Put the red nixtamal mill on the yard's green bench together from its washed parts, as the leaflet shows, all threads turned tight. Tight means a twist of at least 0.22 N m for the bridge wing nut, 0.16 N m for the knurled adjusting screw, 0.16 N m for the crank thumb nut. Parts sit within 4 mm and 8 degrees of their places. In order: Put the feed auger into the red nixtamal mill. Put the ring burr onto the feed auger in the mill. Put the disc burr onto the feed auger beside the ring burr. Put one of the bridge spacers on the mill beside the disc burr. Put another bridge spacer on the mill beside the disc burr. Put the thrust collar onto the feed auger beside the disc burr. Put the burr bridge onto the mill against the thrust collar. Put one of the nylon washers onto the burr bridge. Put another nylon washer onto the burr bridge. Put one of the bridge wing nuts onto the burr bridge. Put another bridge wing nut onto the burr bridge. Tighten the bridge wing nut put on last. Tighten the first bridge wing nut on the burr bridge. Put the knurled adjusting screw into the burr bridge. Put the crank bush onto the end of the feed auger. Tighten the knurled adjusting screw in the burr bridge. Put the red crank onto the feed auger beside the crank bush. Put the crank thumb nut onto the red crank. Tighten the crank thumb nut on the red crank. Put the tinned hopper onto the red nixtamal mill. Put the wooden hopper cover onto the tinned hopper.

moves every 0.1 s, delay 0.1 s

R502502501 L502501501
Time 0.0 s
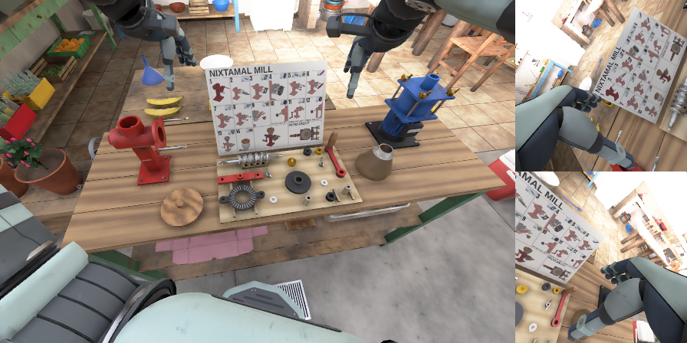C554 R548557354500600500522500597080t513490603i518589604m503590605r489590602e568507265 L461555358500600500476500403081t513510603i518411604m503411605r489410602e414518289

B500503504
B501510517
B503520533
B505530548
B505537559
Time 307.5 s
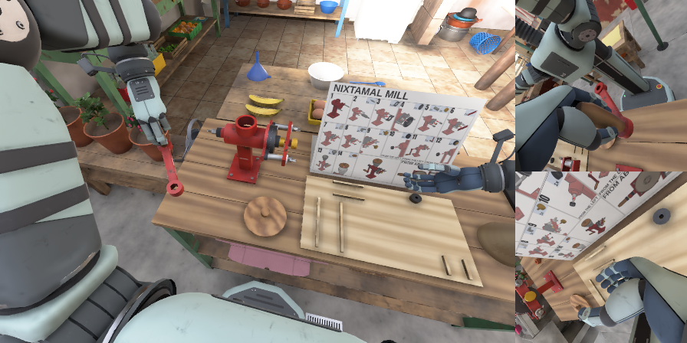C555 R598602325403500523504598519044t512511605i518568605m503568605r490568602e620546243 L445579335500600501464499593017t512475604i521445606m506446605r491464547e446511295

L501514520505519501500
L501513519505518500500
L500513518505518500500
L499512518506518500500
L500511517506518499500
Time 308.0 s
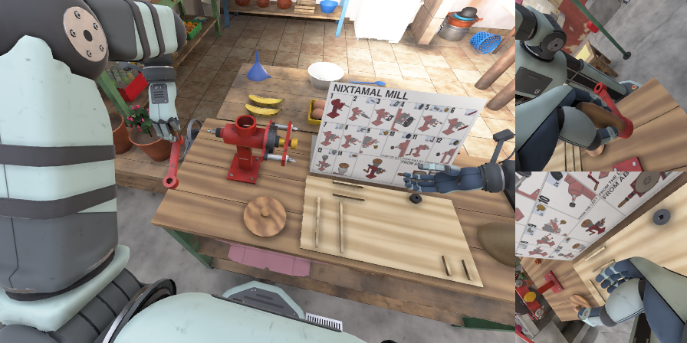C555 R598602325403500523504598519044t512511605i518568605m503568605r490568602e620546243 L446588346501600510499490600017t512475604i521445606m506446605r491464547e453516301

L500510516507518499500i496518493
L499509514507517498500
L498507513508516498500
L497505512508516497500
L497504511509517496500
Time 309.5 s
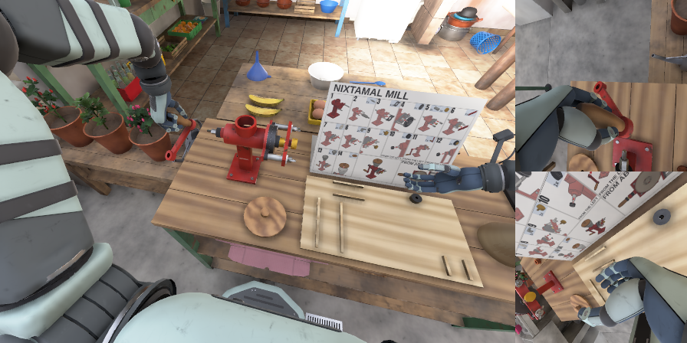C555 R598602325403500523504598519044t512511605i518568605m503568605r490568602e620546243 L445595366551579534563439548017t513476604i522446606m506446605r491464547e433512294

L494494501507514489500
L494494500507514489500
L494493500506513488500
L495491499505513488500
L495491499505513488500
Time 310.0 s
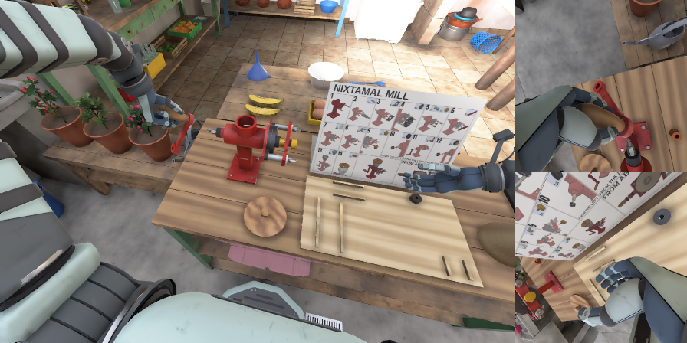C555 R598602325403500523504598519044t512511605i518568605m503568605r490568602e620546243 L443591367574562527557421524017t513476604i522446605m506446605r491464547e419515290

L495491498506513487500
L494492498506513487500
L494492497506512487500
L495491498506512487500
L496491498507512487500
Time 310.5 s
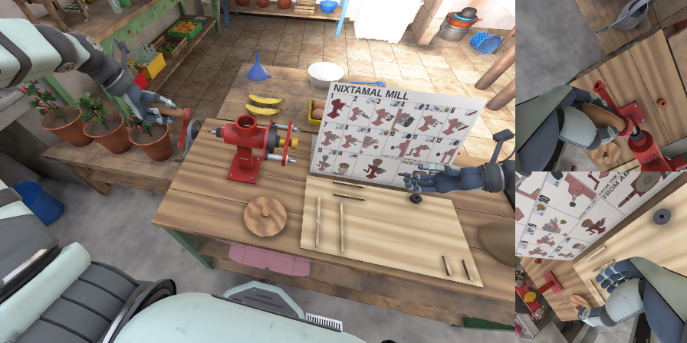C555 R598602325403500523504598519044t512511605i518568605m503568605r490568602e620546243 L442587366590542514542409505017t513476604i522446605m506446605r491464547e409520288

L496491497507512488500
L496491497508512488500
L496491497508512487500
L496491497508511487500
L496492497508511487500
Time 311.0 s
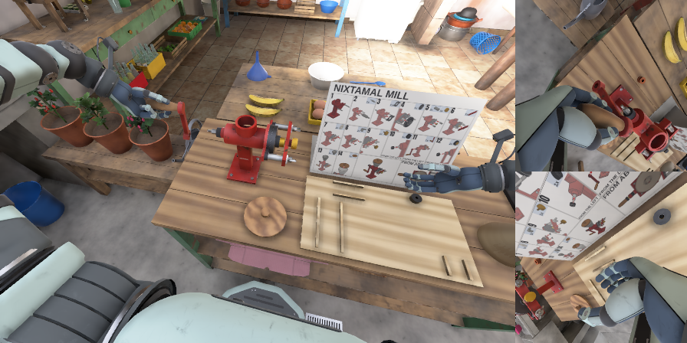C555 R598602325403500523504598519044t512511605i518568605m503568605r490568602e620546243 L440581364598517494515403483017t513476604i522446605m506446605r491464547e398531288

L499492496507511487500
L507493495506509490500
L515494494504506494500
L513496495502503496500
hold
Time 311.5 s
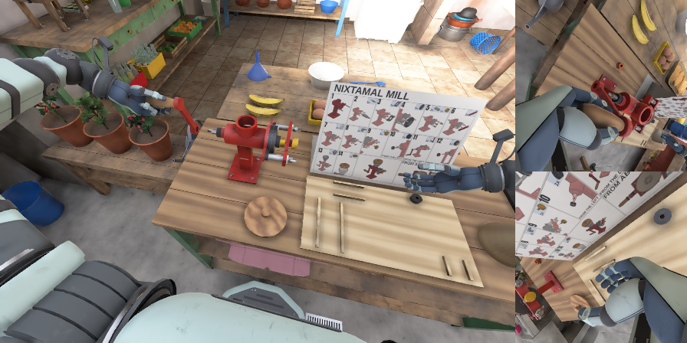C555 R598602325403500523504598519044t512511605i518568605m503568605r490568602e620546243 L442578362598501479495404473017t513476604i522446605m506447604r491464547e394538289

hold
hold
hold
L500498498
L501497497
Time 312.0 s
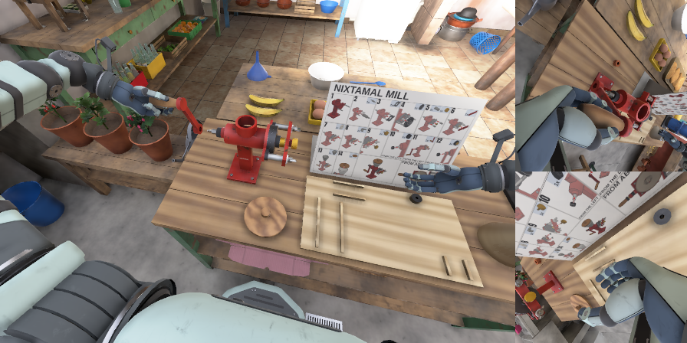C555 R598602325403500523504598519044t512511605i518568605m503568605r490568602e620546243 L443577362598500479494404473017t513476604i522446605m506447604r491464547e394538289

L501496495501500500500
L501497496
Lt503475490i496517492
hold
hold
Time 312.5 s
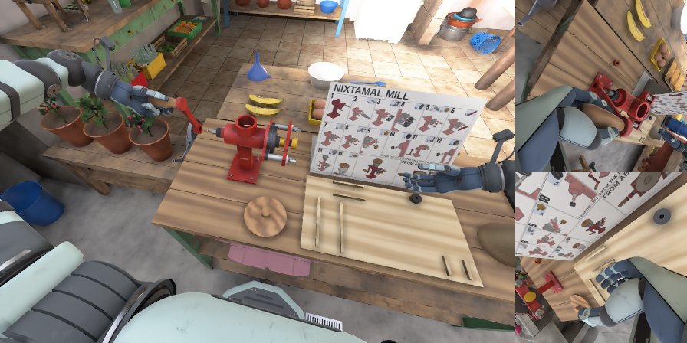C555 R598602325403500523504598519044t512511605i518568605m503568605r490568602e620546243 L444577361598500479494404472017t513476604i521446605m506447604r491464547e394538288

L509501496502500501500
L517503494504500502500
L519501493
L516499494
L510498497
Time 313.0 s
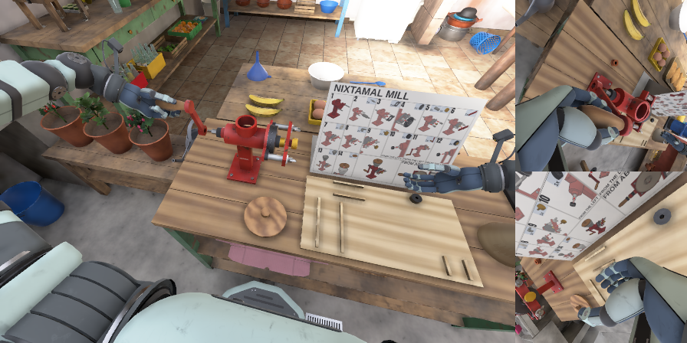C555 R598602325403500523504598519044t512511605i518568605m503568605r490568602e620546243 L449578360598502479495405469017t513476604i521446604m506447604r491464547e394535287

hold
hold
L499499498
L500499498501501499500
L501499497502502498500
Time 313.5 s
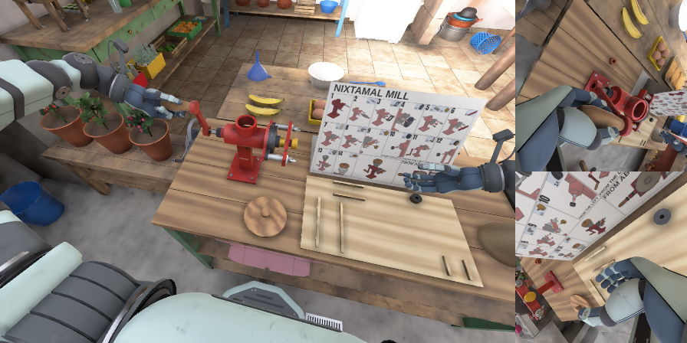C555 R598602325403500523504598519044t512511605i518568605m503568605r490568602e620546243 L452578359598502479495405469017t513476604i521446604m506447604r491464547e395535287

L502499497502502498500
hold
hold
L500499498501500500500
hold
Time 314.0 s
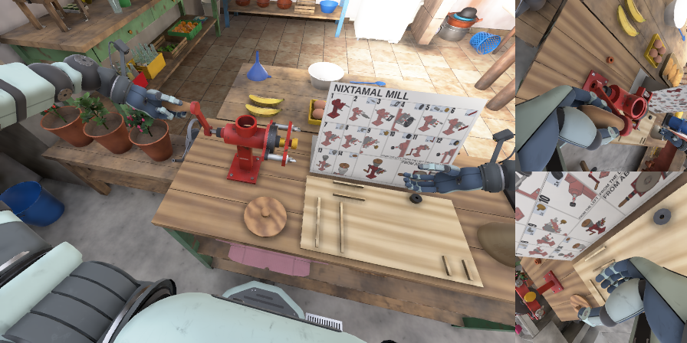C555 R598602325403500523504598519044t512511605i518568605m503568605r490568602e620546243 L452578359597501476493406467017t513476604i521446604m506447604r491464547e394536287

hold
L501498499500500499500
hold
L501499499
hold
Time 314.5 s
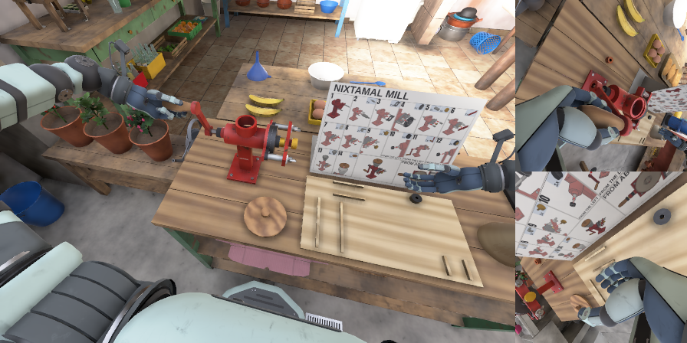C555 R598602325403500523504598519044t512511605i518568605m503568605r490568602e620546243 L453578359597500476492406467017t513476604i521446604m506447604r491464547e394536288

L503498498
L504498497
L505498497
L505499497
hold
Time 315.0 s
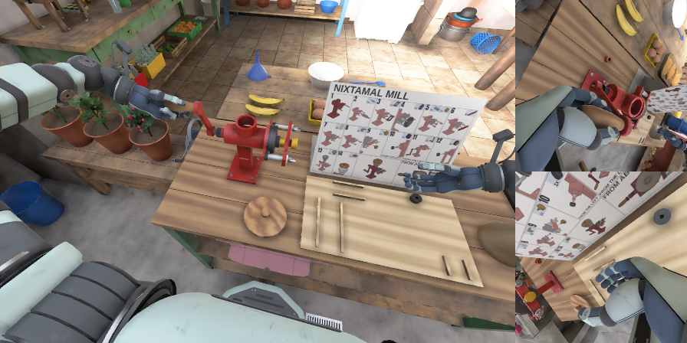C555 R598602325403500523504598519044t512511605i518568605m503568605r490568602e620546243 L455578358597500476492406467017t513476604i521446604m506447604r491464547e394536288

hold
hold
L503498498
L506498497
L507498497
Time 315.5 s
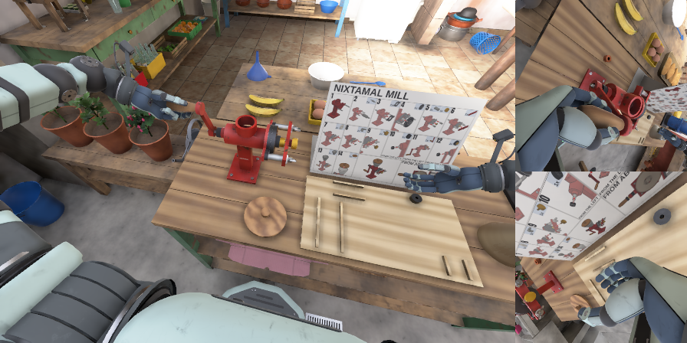C555 R598602325403500523504598519044t512511605i518568605m503568605r490568602e620546243 L456578358597500476492406467017t513476604i521446604m506447604r491464547e395535288

L507499497
hold
L501499498
Lt502473489i496516494m499510495
hold
Lt502477491i497514495m500509496
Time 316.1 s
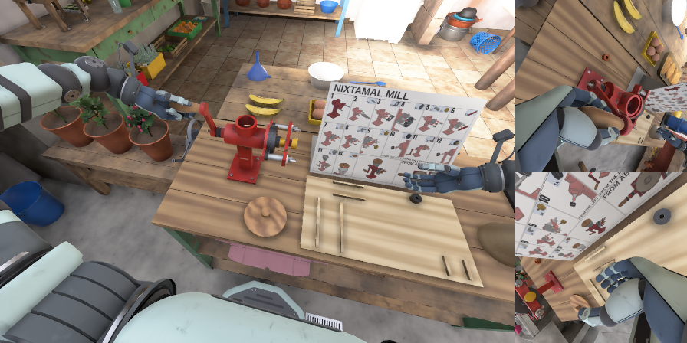C555 R598602325403500523504598519044t512511605i518568605m503568605r490568602e620546243 L458578358597500476492406467017t512477604i520446604m505447604r491464547e395535288

L499499498t502483495i498512497m500507498
L498500496t502487497i498509498m500505499e502498500
L496507484504500499500t501489497i498508498m500504499
L495515471507500498500t501491498i499506498m500503499
L494523466508500498500t502491498i500504499m500502500
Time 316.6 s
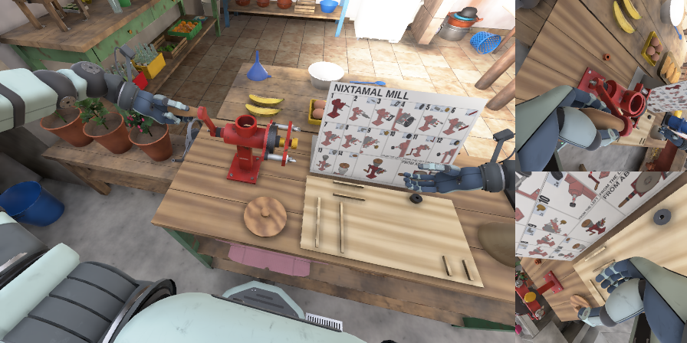C555 R598602325403500523504598519044t512511605i518568605m503568605r490568602e620546243 L456581352597500477491408462019t510478604i519446605m505447604r491464547e392533282

L494529468509500498500t504492498m500501500
L495535473509500498500t504493498i499503499e496500493
L497537479509501498500t504494499e505497507
L498540485509501498500t503495499i499502499r500500501e509501519
L498542491509500498500e505513523
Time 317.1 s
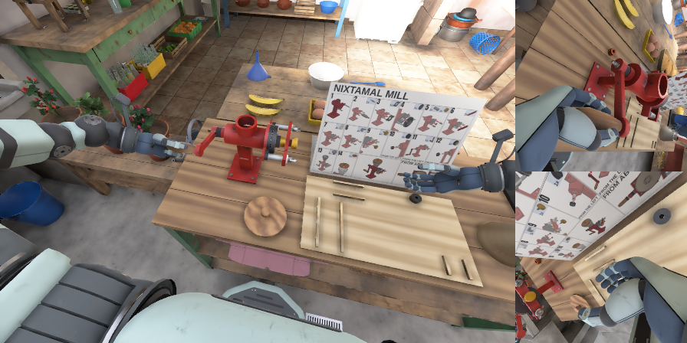C555 R598602325403500523504598519044t512511605i518568605m503568605r490568602e620546243 L454600339597500477487416447019t512477604i519446605m505444605r491464547e392534282

L499542498509500499500i500502500m500504499r500501501
L500542505509500499500
L502539512509500498500r500501501
L503537518509499498500t501496499
L504534525510499499500
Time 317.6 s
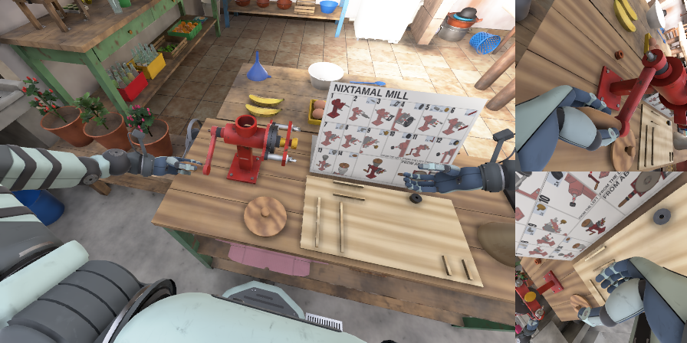C555 R598602325403500523504598519044t512511605i518568605m503568605r490568602e620546243 L454621343597500476484426434019t513477604i520446605m506444606r491465549e390548290

L505529531510500499500
L506523535509500499500
L507517538509499499500
L507510537508499498500
L506504530507499499500t501496500i500501500m500502499
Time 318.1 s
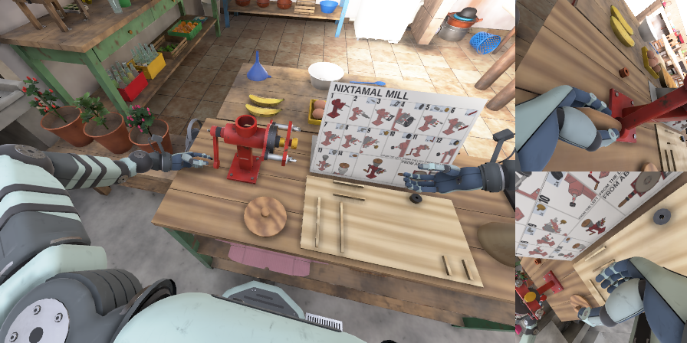C555 R598602325403500523504598519044t512511605i518568605m503568605r490568602e620546243 L458635362597501477482440422019t512478604i520447605m506445605r491465549e397572304

L504500518t500499500i500500499m500501500
L501498506502499500500t500499500i500499500m500499500
Lt500500499
L500498499t500501500i500499501m500499500
Li500498500m500499500
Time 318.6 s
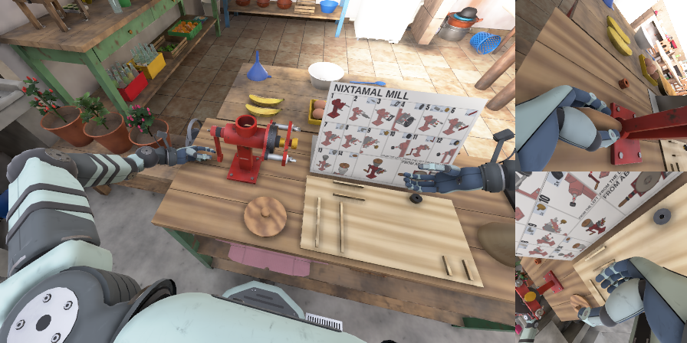C555 R598601325403500523504598519044t512511605i518568605m503568605r490568602e620546243 L459635367597501478482444419022t512479604i520446605m506444606r491465549e400575306

Lt500503500i500497500m500497500
Lt501506500i500492500m500493500r500500502
Lt501509500i500489500m500490500r501502503
Lt501508500i500490500m500491500r501502504
Lt500505500r500500504
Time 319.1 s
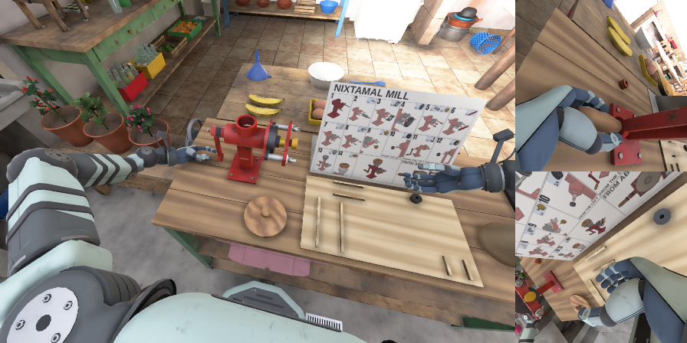C555 R598602325403500523504598519044t512511605i518568605m503568605r490568602e620546243 L460635367597501478482444419039t513487604i520436605m506435606r492466551e400575306

Li500497500r500500505
Lr500500505
hold
Lr500500502
hold
hold
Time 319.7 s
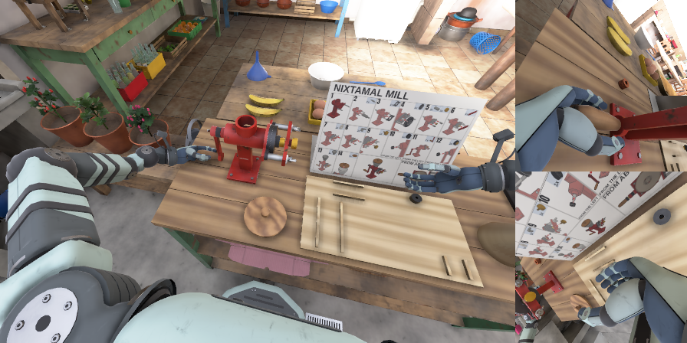C555 R598602325403500523504598519044t512511605i518568605m503568605r490568602e620546243 L460635367597501478482444419046t512490604i520432605m506431606r492466558e400575306

L481499503
L463496507
L459483508501501501500r500500498
L469468506502502502500
L489456503503503503500r500500498
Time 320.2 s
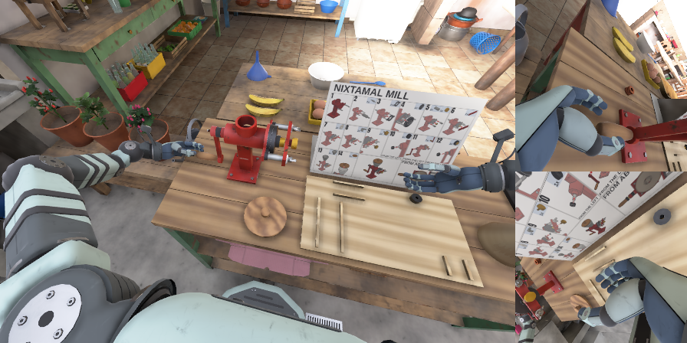C555 R598601325403500523504598519044t512511605i518568605m503568605r490568602e620546243 L445628371597503476482445419046t512490604i520432605m506431606r492466557e397575302

L506451500504503504500
L514448498505503504500r500500499
L515446497505504504500
L518447498505505506500
L523449498507506508500
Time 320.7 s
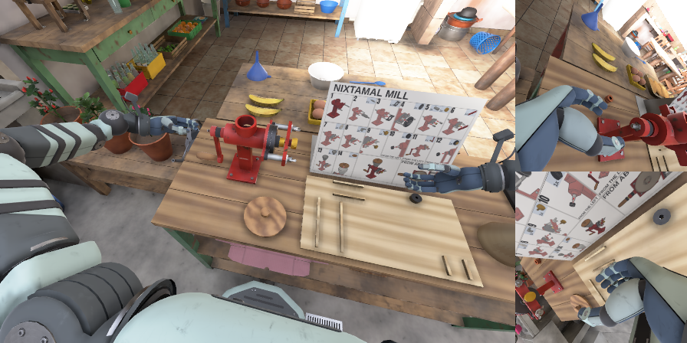C555 R598602325403500523504598519044t512511605i518568605m503568605r490568602e620546243 L450602371595514471481450415046t512490604i520432605m506431606r492466556e396552299

L532454498510508510500
L539460497512509512500
L546468497514511514500e537459506
L550477496516512515500
L553486496516513516500
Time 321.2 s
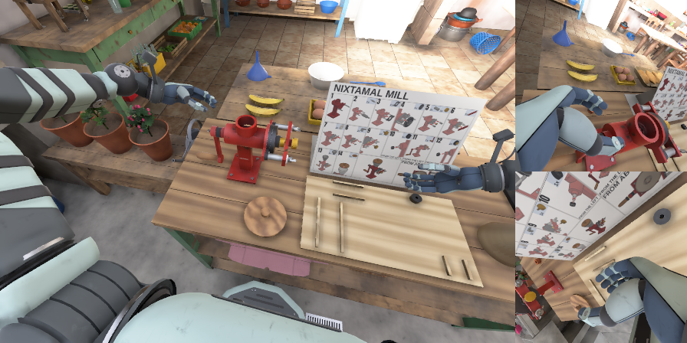C555 R598602325403500523504598519044t512511605i518568605m503568605r490568602e620546243 L472584369581543461475466409046t512490604i520432605m506431606r492466556e412529300

L552492496516512516500
L546495496515511514500
L537497496512509511500
L521499497507505507500
L506500498
